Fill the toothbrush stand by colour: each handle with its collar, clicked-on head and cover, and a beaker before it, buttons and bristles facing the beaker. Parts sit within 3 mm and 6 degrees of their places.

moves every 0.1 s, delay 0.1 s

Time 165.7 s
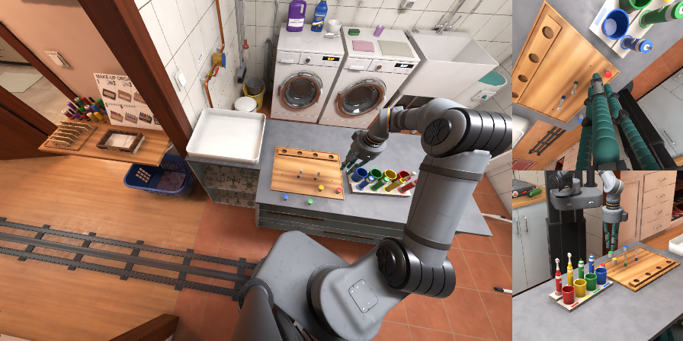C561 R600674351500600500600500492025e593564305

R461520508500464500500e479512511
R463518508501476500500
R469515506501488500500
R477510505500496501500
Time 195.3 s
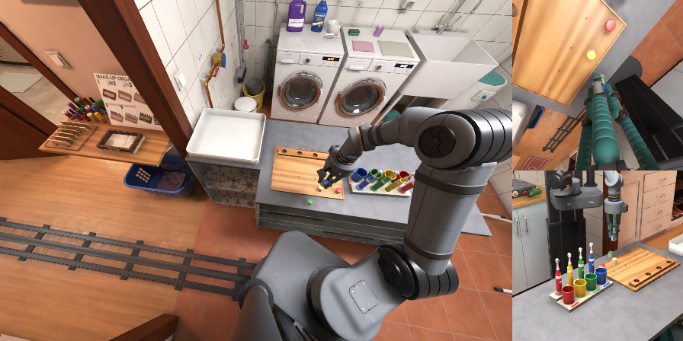C561 R578672333499600501594501467025e582555294

R560471508500492499500
R558474507500492499500
R556477507500493499500
R549481507500494499500
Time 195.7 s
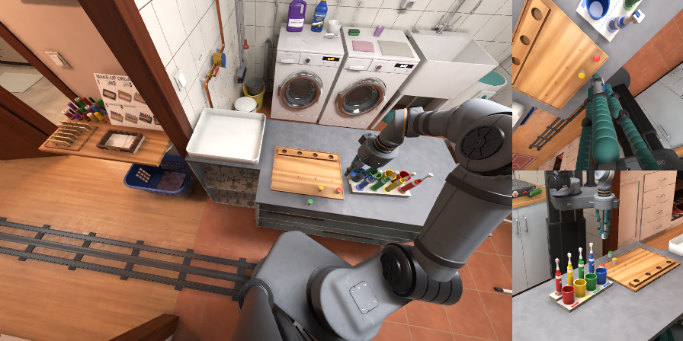C561 R603660337499600500598501478025e594552288

R541486506499496499500
R534489505499497499500
R530492505500498499500
R529494504
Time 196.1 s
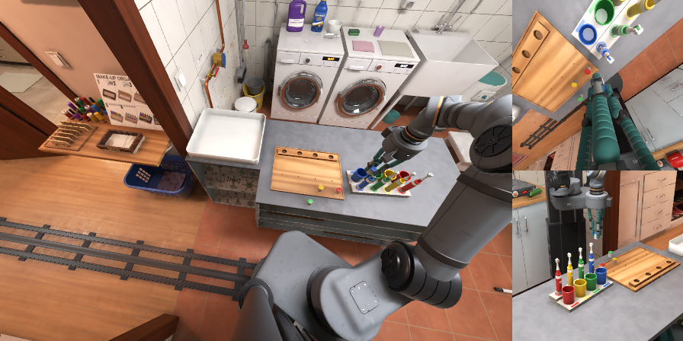C561 R622653339499600500599501484025e604554289

R529496504
R523499503
R516501502
R508501501
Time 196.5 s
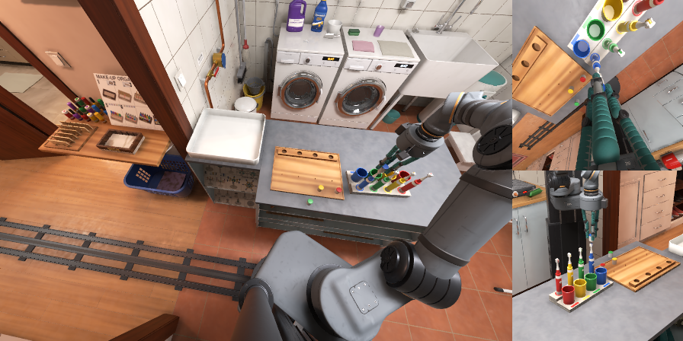C561 R631653340499600500599501484025e608556290

hold
hold
hold
hold
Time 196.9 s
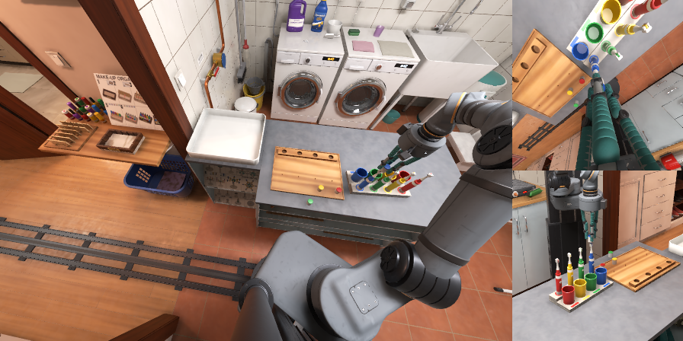C561 R632653341500600500599500484025e609557291

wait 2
R500502500
R500504501
R500507501
R499510500
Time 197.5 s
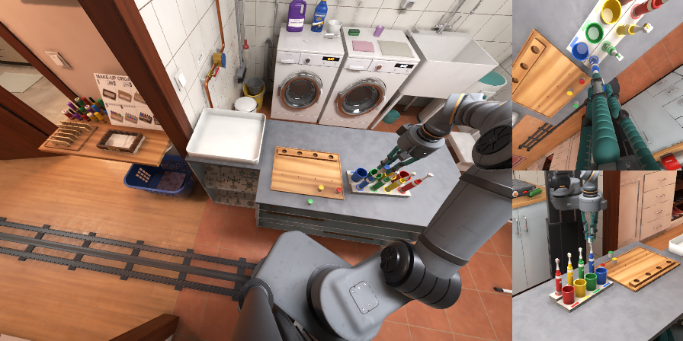C561 R633654341500600500599500484025e609557291

R499511499
R500510500
R500510500
R500511500
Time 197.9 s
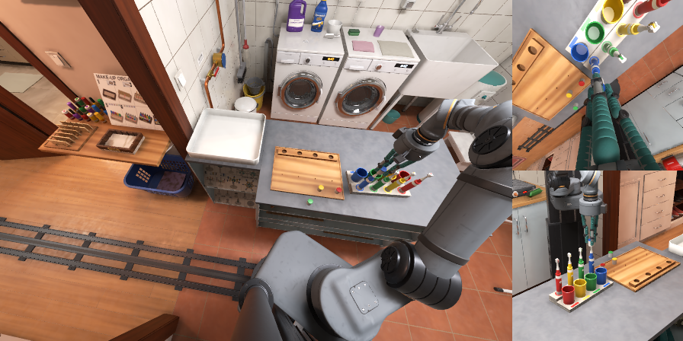C561 R632658341500600500599500484025e610559292

R500508500
R500505500
hold
hold
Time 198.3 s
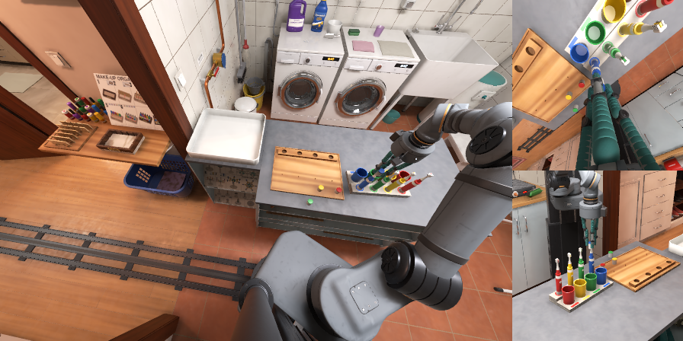C561 R632662341500600500599500484025e610560293

hold
R501500500500500500508
hold
hold
hold
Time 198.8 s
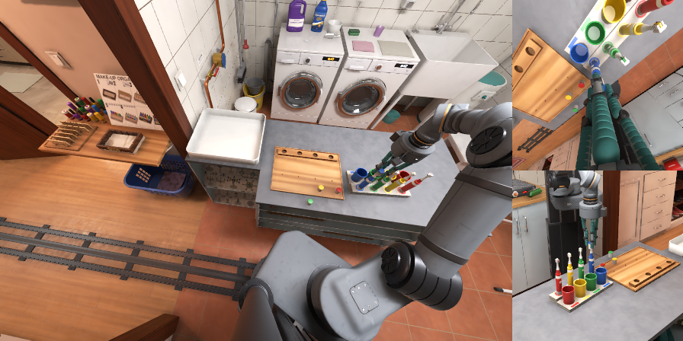C561 R632662341500600500599500484029e610560293

hold
hold
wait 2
R500490500
R499480500
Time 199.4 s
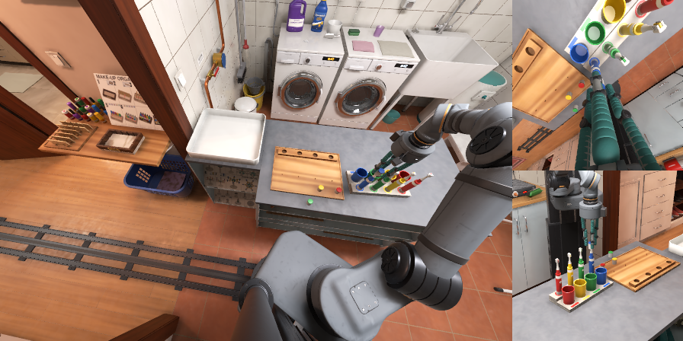C561 R632661341500600500599500484033e610560293

R495476499
R488479497
R474489493
R460501489
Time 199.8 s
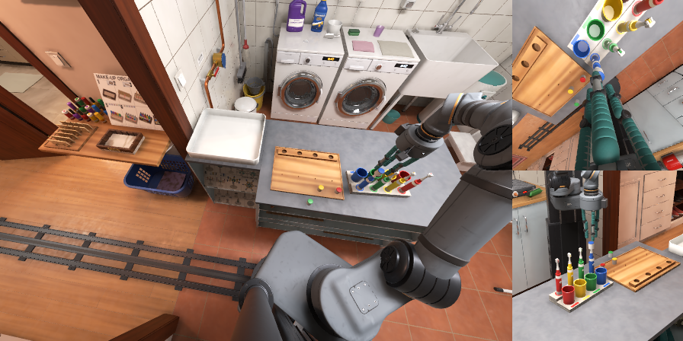C561 R629652340500600500599500484033e607556290

R452515486e480493489
R450526486
R452534486
R453537487500500501503
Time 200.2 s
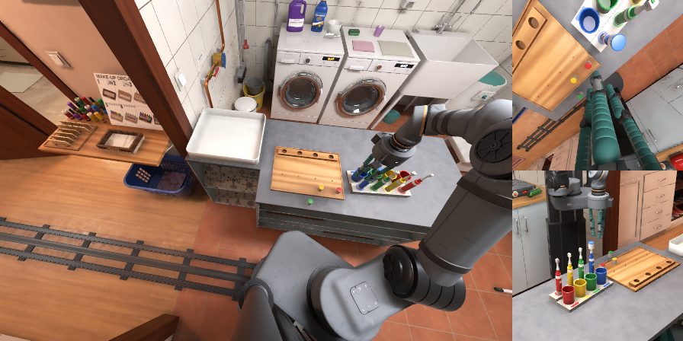C561 R606661333501600500599499484033e597552286

R454540488500500501503
R456540488500500501503
R458541489
R459540489
